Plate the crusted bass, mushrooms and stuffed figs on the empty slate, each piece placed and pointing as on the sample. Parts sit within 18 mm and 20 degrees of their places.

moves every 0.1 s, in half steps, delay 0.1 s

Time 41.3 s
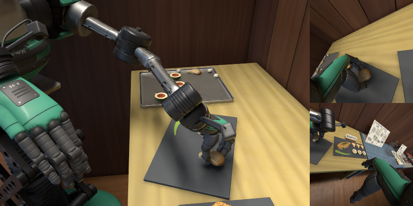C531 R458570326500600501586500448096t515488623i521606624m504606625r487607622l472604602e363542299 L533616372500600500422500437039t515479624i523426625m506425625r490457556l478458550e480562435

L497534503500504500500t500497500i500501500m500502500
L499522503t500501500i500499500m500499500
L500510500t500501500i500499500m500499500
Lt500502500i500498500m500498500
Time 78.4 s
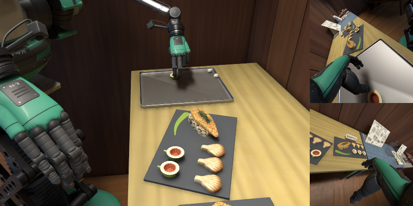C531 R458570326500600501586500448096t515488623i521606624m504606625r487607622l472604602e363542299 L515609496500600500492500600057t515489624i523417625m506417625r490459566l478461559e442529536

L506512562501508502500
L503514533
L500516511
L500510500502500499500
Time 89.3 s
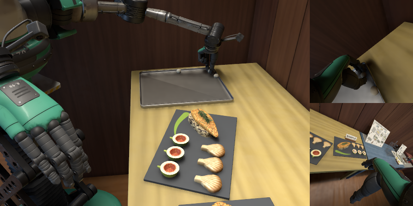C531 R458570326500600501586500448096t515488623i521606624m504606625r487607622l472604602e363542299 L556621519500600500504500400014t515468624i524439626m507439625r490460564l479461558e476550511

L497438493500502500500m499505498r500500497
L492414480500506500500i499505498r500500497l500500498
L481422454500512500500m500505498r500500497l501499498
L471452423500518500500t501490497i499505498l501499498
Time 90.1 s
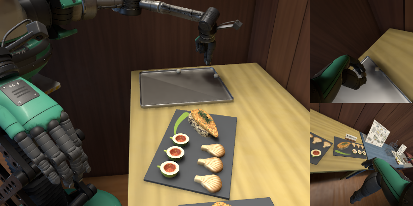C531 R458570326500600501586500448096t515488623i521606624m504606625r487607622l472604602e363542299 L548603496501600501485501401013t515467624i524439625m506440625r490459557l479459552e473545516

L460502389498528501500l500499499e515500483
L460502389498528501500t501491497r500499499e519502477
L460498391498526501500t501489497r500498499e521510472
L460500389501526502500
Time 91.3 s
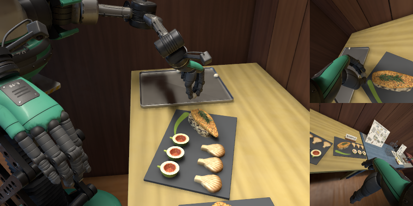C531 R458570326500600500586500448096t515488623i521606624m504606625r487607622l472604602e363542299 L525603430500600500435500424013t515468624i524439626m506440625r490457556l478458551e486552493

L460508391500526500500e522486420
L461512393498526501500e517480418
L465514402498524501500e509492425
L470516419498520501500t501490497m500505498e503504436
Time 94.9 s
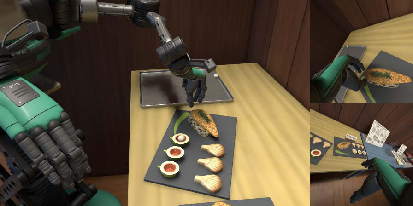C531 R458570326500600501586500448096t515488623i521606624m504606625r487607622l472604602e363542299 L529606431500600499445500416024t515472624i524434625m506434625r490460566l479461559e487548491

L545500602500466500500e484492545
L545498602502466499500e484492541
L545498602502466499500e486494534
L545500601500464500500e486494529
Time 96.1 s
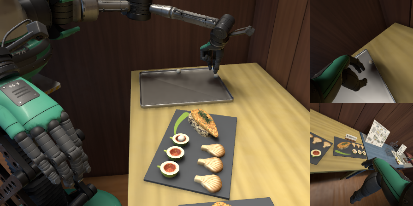C531 R458570326500600501586500448096t515488623i521606624m504606625r487607622l472604602e363542299 L556608495499600500518500402023t515472624i524434625m506434625r490460566l479461559e483547501

L528516560502480499500
L515516531502490499500
L506516509
hold
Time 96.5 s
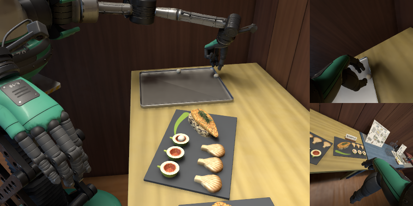C531 R458570326500600501586500448096t515488623i521606624m504606625r487607622l472604602e363542299 L561611506500600500530500405023t515472624i524434625m506434625r490460566l479461559e486549495

hold
hold
hold
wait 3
L497506497
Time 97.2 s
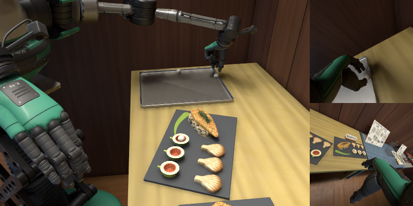C531 R458570326500600501586500448096t515488623i521606624m504606625r487607622l472604602e363542299 L561612506500600500530500404023t515472624i524434625m506434625r490460566l479461559e486549495

L492514497500502500500
L495524498
L498530501e500504496
L500532500
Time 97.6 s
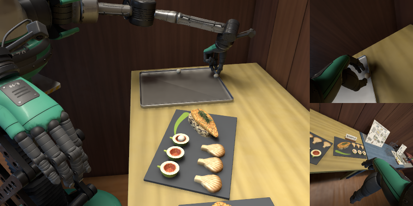C531 R458570326500600501586500448096t515488623i521606624m504606625r487607622l472604602e363542299 L560617505500600500529500404023t515472624i524434625m506434625r490460566l479461559e485550495

L500526500t500498500i500503500m500503500
L499516498t500496500i500505500m500505500
L499508498i500505500m500505500
L500502500t500496500i500505500m500505500
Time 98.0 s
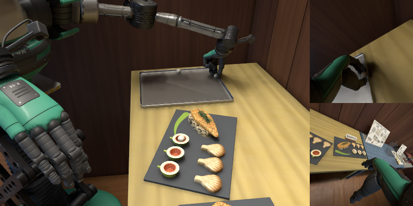C531 R458570326500600501586500448096t515488623i521606624m504606625r487607622l472604602e363542299 L560621505500600500529500404017t515470624i524437625m506438625r490460566l479461559e486551494

Lt500497500i500502500
Lt500498499i499502499m500501499
Lt501493498i499503499m500502499r500500497l500500498
L500496500m500502499
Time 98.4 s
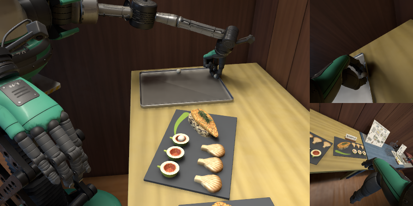C531 R458570326500600501586500448096t515488623i521606624m504606625r487607622l472604602e363542299 L560621505500600500529500404013t515468624i524439625m506441625r490460565l479461559e486551494

L498476501t501493498i499505499m500503499r500500497l500500497
L497452497500502500500r500500497
L491430482500506500500i499506498r500500497l501499498
L482422462500510500500t500493498r500500497l501499498
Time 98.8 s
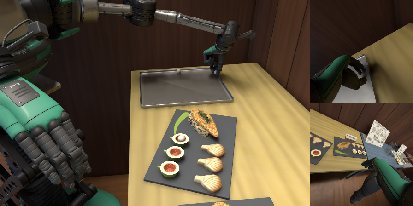C531 R458570326500600501586500448096t515488623i521606624m504606625r487607622l472604602e363542299 L560614505500600500528500404012t515467624i523439626m506441625r490460562l479461556e485550496

L470444430500516500500t501492498m500503499r500500497l500499498
L459474404500522500500t501490497m500504498l500500498
L454494391499526503500t502489497i499506498r500499498l500500498e497494508
L452500392499526503500r500499498l500499498
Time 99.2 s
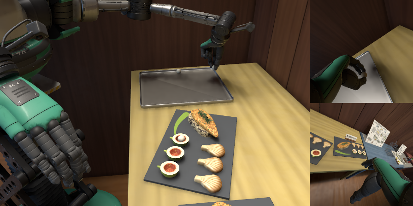C531 R458570326500600501586500448096t515488623i521606624m504606625r487607622l472604602e363542299 L554605489501600500515500401012t515467624i524440625m507441625r490460559l479460553e483546503

L452500392499526503500
L452502390500526500500r499499499l500499499
L453502389500526500500
L453502389499526503500
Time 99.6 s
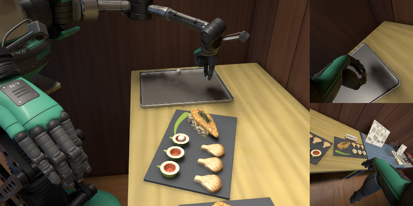C531 R458570326500600501586500448096t515488623i521606624m504606625r487607622l472604602e363542299 L544605467501600500496501400011t515467624i524440625m507442625r490459557l478458552e483546501

L453500389499526503500r500498499l500500499e518504458
L454500391498526501500e518502454
L452500392500526500500e518500449
L452500392500526500500e519500441
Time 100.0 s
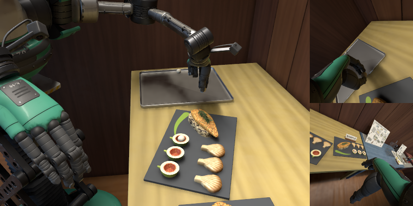C531 R458570326500600501586500448096t515488623i521606624m504606625r487607622l472604602e363542299 L535605444500600500478500402011t515467624i524440625m507442625r490457556l478458551e487547493

L454500391500526500500e519496434
L454498391498526501500e516492431
L452500392499526503500e513488424
L452500392500526500500e510474418
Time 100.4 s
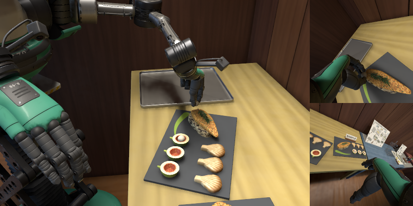C531 R458570326500600501586500448096t515488623i521606624m504606625r487607622l472604602e363542299 L525605421500600500460500408011t515467624i524440625m507442625r490457556l478458551e491547480

L455502393500526500500e507462411
L455502393500526500500e501454405
L455504393498524501500e492464406
L456506395498524501500e486486411
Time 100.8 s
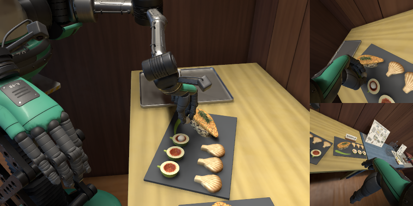C531 R458570326500600501586500448096t515488623i521606624m504606625r487607622l472604602e363542299 L516606399500600501444501417011t515467624i524440625m507442625r490457556l478458551e492540462

L462510410498522501500e484502427
L469512433500518500500
L483514464
L495516487
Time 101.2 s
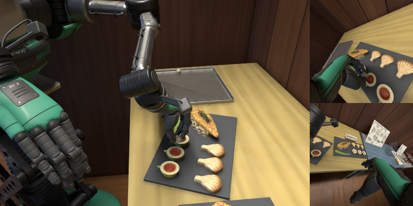C531 R458570326500600501586500448096t515488623i521606624m504606625r487607622l472604602e363542299 L509608381500600501433500426011t515467624i524440625m507442625r490457556l478458551e489539444

hold
L501504502
hold
hold
hold
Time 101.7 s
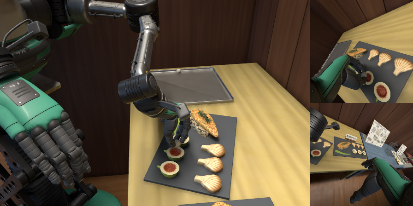C531 R458570326500600501586500448096t515488623i521606624m504606625r487607622l472604602e363542299 L509610381500600500433500426011t515467624i524440625m507442625r490457556l478458551e489540444

hold
hold
hold
L498498501
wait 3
L499512498
L497524497
L497528497t503490497m499503499
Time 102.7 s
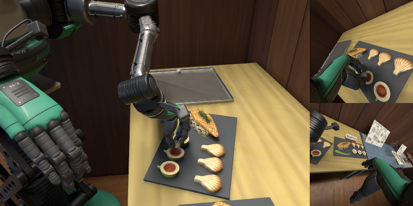C531 R458570326500600501586500448096t515488623i521606624m504606625r487607622l472604602e363542299 L508612381500600500433500426011t515467624i524440625m507442625r490457556l478458551e488541443

L499524498t502492498i499505498m499502499
L500516500t500497500i500502500m500501500
L500508500t499501500i500499500m501499500
Lt500501500i500499500m501498500
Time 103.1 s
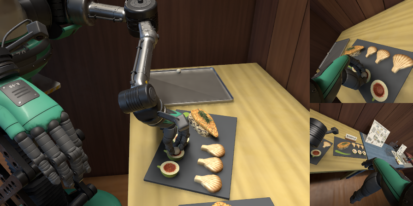C531 R458570326500600501586500448096t515488623i521606624m504606625r487607622l472604602e363542299 L508616381500600500433500426013t515468624i524439626m506441625r490457556l478458551e488543443

Lt500502500i500498500m500498500
Lt500502500i500498500m500497500
Lt500505500i500494500m500493500r500501501l500501501
Lr500501502
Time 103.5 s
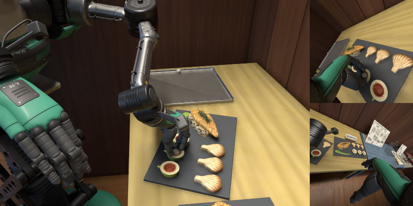C531 R458570326500600501586500448096t515488623i521606624m504606625r487607622l472604602e363542299 L508616381500600500433500426020t515471624i524436626m507437625r490457556l478459551e488543443

Lm500495500r500502506l500501504
Lr500501504l501501503
L500486500r500501507l501501506
L499464503t500501500l501501504
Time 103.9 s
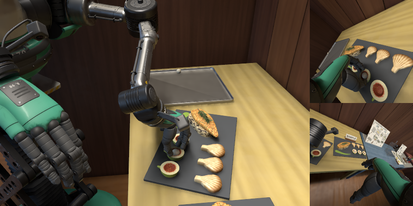C531 R458570326500600501586500448096t515488623i521606624m504606625r487607622l472604602e363542299 L508615381500600500433500426027t515474624i524432626m507432625r490459562l478460555e488543443

L502454525500506500500r500501503l501501504
L506462562500514500500r500500501l500500502e522466571
L509478593500520500500r500500501e524468602
L511490608501522502500e517476618
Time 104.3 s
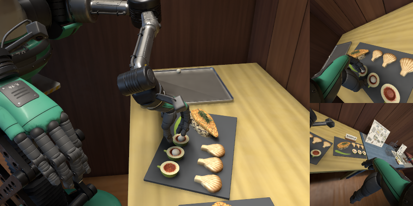C531 R458570326500600501586500448096t515488623i521606624m504606625r487607622l472604602e363542299 L509608389500600500428500430028t515475624i524432626m507432625r490460565l479461559e490539450

L510498610501522502500e507484624
L510500610501524502500e495488623
L510500610500524500500e483490625
L512500610500522500500
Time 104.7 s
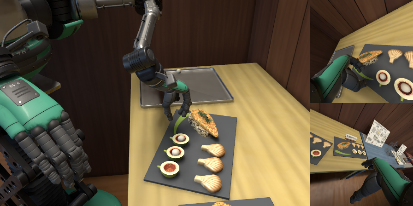C531 R458570326500600501586500448096t515488623i521606624m504606625r487607622l472604602e363542299 L511607411500600500417500444028t515475624i524432626m507432625r490460566l478461560e492535475

L510500610500522500500
L510500610503524501500
L510500610503524501500
L512500610500522500500
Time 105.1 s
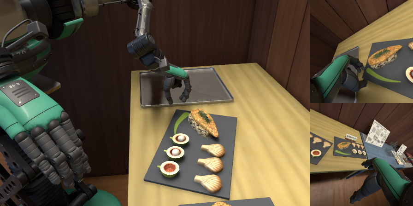C531 R458570326500600501586500448096t515488623i521606624m504606625r487607622l472604602e363542299 L513607437500600500408500460028t515475624i524432626m507432625r490460566l478461560e479536509

L510502610500522500500
L510500610500522500500
L510500610500522500500
L512500610500524500500e369530572
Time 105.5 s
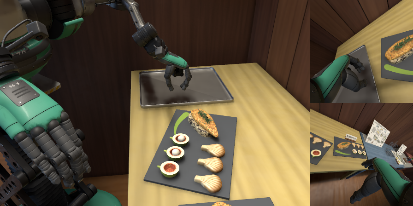C531 R458570326500600501586500448096t515488623i521606624m504606625r487607622l472604602e363542299 L515607460500600500403500476028t515475624i524432626m507432625r490460566l478461560e456541530

L510502610500524500500
L512502610500524500500
L511502612500522500500
L512500611500522500500e409506515
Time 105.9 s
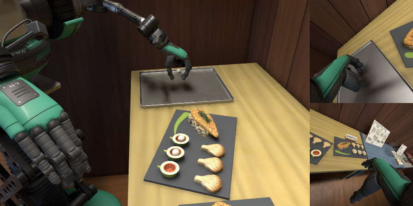C531 R458570326500600501586500448096t515488623i521606624m504606625r487607622l472604602e363542299 L517607482500600500400500492028t515475624i524432626m507432625r490460566l478461560e432544539

L510502610499524498500
L512502610499524498500
L512504611500524500500e458484504
L512508610500522500500e470494501
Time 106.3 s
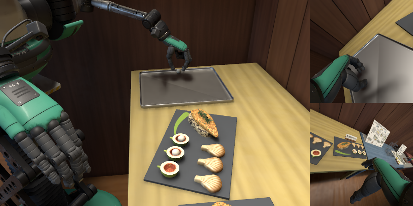C531 R458570326500600501586500448096t515488623i521606624m504606625r487607622l472604602e363543299 L519608502500600500400500507028t515475624i524432626m507432625r490460566l478461560e420544540

L510510600500520500500
L507512581502518499500
L506508552501512497500
L503516523
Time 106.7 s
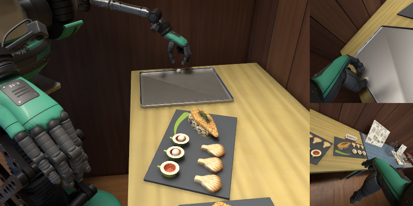C531 R458570326500600501586500448096t515488623i521606624m504606625r487607622l472604602e363542299 L521610521500600500402500520028t515475624i524432626m507432625r490460566l478461560e417542540

L500514504500502500500
hold
hold
hold
hold
